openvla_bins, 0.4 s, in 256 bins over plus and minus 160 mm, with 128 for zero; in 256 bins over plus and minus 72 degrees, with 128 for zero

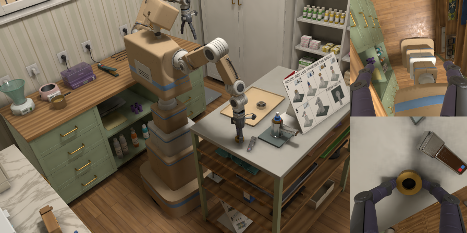R 338 112 1774, 13 80 58, 3 58 -81, 40, tips 0 -28 145, 0 29 146. L 89 -549 2262, 14 80 58, 56 42 -71, 126, tips 0 75 146, 0 -74 147. Base. Camera 2035, -14 -80 -58

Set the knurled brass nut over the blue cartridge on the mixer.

133 100 108 128 126 127 50 128 128 128 128 127 128 128 128 128 128 128 128 255 128 128 128 128 128 128 128 128 128
